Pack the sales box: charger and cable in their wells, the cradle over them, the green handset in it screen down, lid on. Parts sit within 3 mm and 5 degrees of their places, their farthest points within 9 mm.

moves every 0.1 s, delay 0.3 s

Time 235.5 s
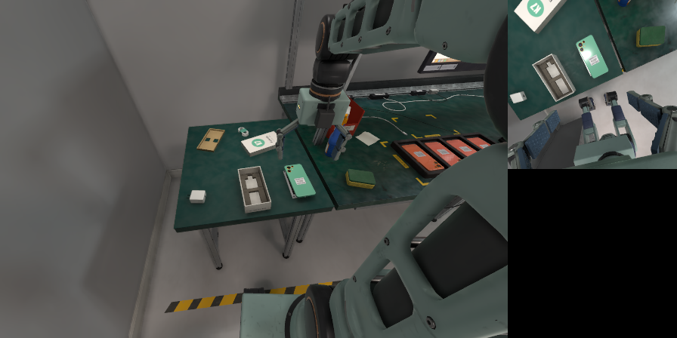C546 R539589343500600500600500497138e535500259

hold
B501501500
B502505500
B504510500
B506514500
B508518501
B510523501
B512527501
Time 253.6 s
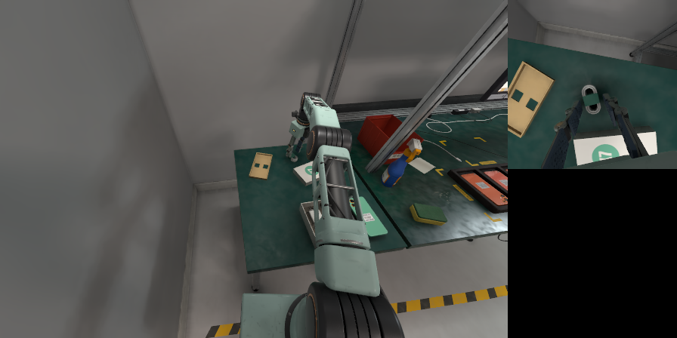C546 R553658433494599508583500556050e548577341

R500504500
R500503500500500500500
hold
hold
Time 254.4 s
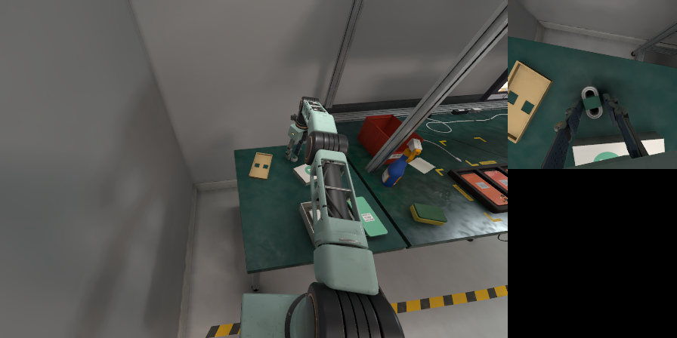C546 R553663433494600508583501556050e547581341

hold
R500499500
R500492499
R499482496500500500496
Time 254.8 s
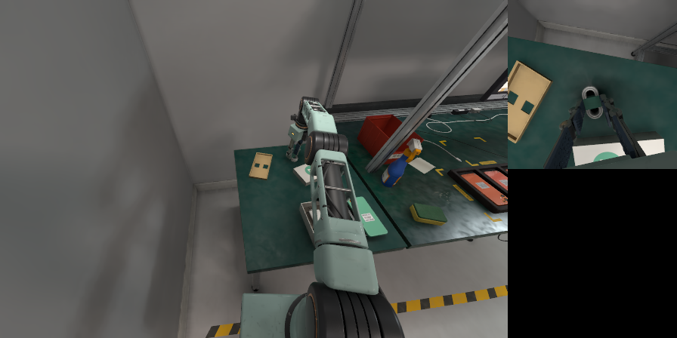C546 R553663433494600508583501556036e547581341

R500471489
R501465480500501500500
R502469468500503500500
R504478459499505500500
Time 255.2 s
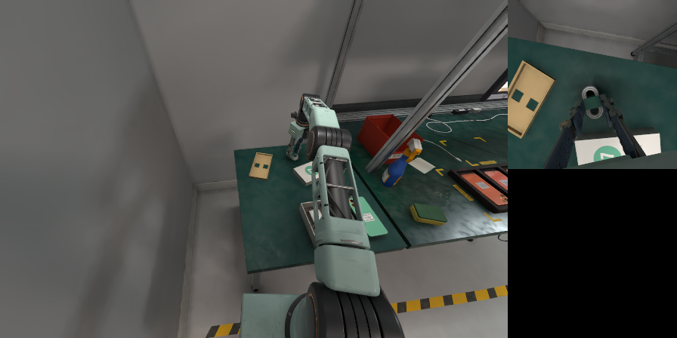C546 R553656431494599508583501556036e548571339

R506488451499506500500
R506495446499506500500
R506499444498506500500
R507500443498506500500
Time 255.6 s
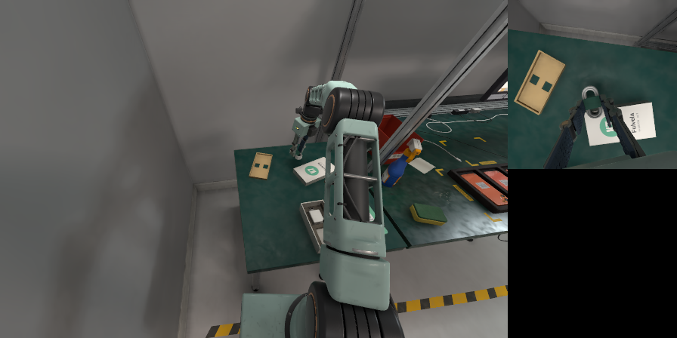C546 R554646417494599509586500551036e549549331

R507501444498506500500
R507500445498506500500
R508500446498507500500e496474471
R508500445499507500500e495475471
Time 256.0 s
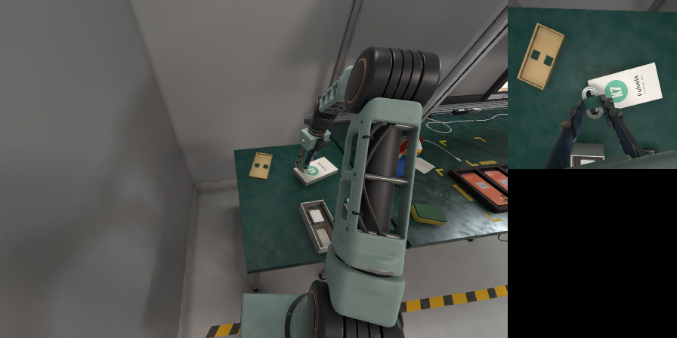C546 R557645393495599510591500542036e549529317

R507500445499506500500e497477470
R508499445499506500500e499480469
R508499445499506500500e498483468
R508499445499506500500e498485468
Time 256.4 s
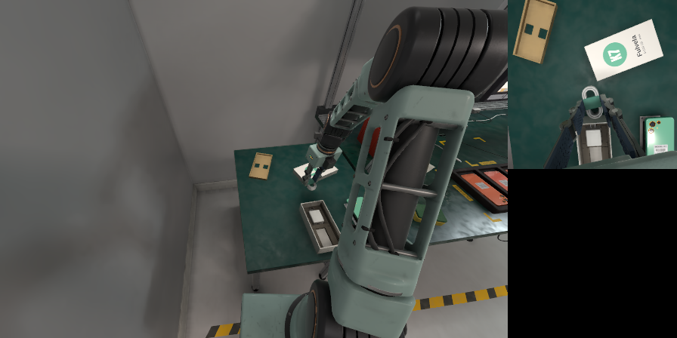C546 R560646369496599510594500533036e548517303

R508500446498506500500
R509500446498507500500
R508501450499505500500
R506503456499503500500
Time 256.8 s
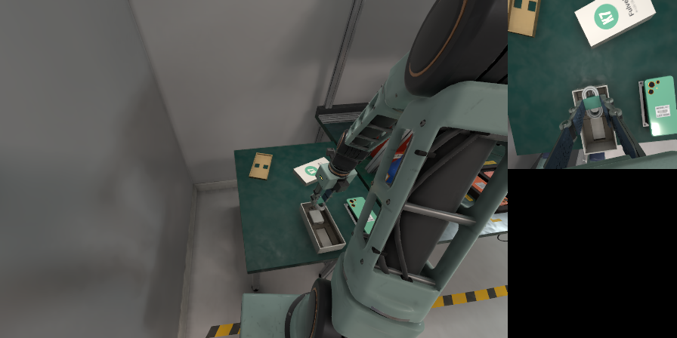C546 R563645345497599511597500524036e547509288

R505506468
R503507480
R502507491
R500507497
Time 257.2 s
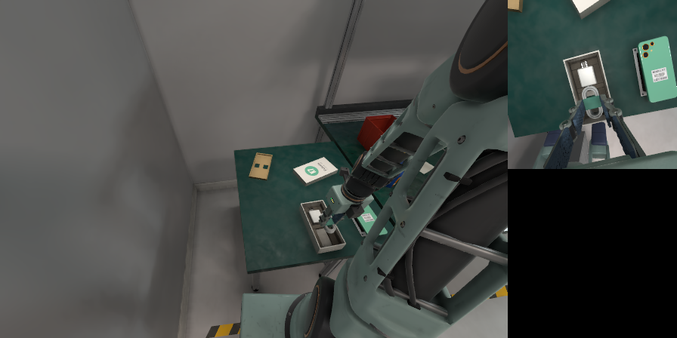C546 R566647324497599510598501517036e546504275

R500505500
R500503500
hold
R500501500
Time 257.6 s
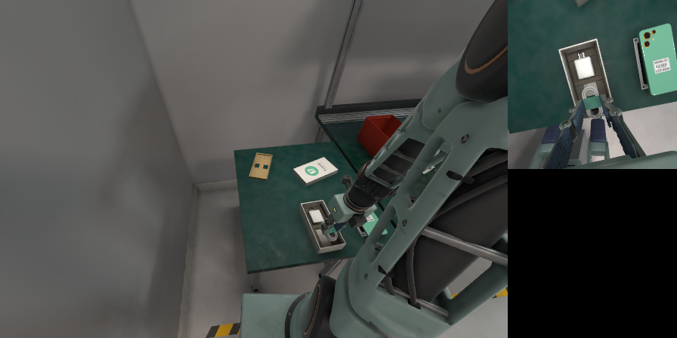C546 R566649321497600509598501517036e547504276

hold
hold
R499507500
R499514501501501499500
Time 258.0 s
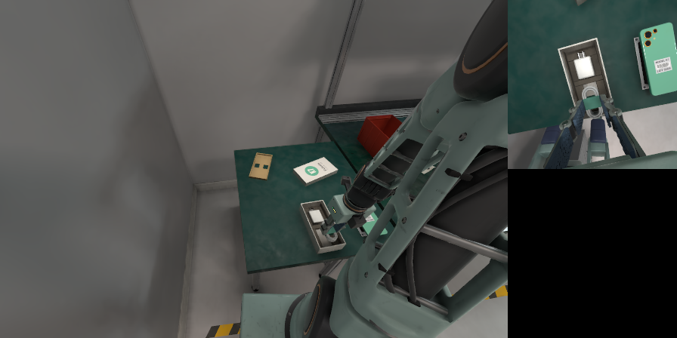C546 R567650321497600509598501517036e548504277

R499520501
R499522500
R500519499
R500513500
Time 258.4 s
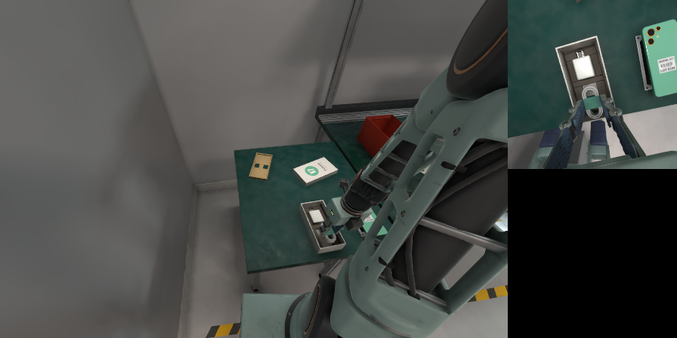C546 R566654322498599510599500517036e549506280

R500508500
R500506500
hold
hold
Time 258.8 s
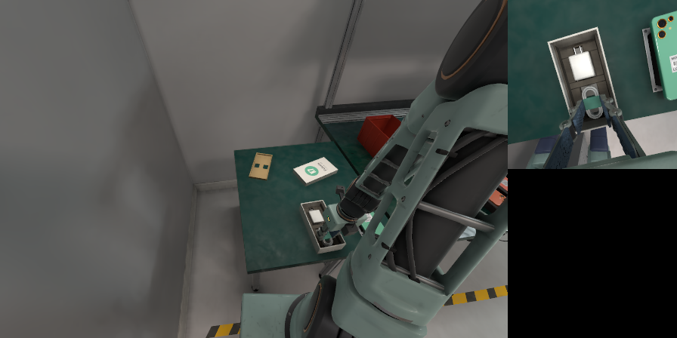C546 R566662321499599510599500517036e554509287

hold
R500500500500500501510
R500500500500500501506
hold
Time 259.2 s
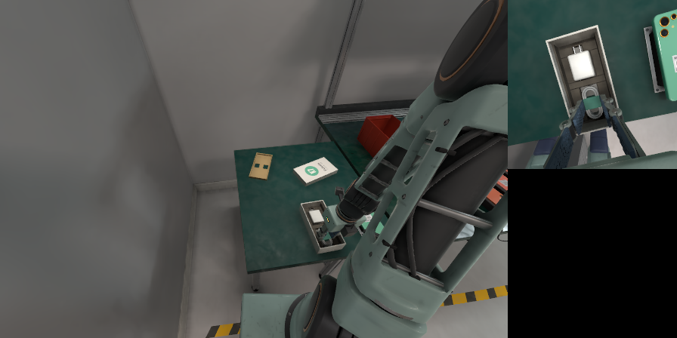C546 R566663321499599510599500517036e556510289

R499500500
hold
hold
R500495500
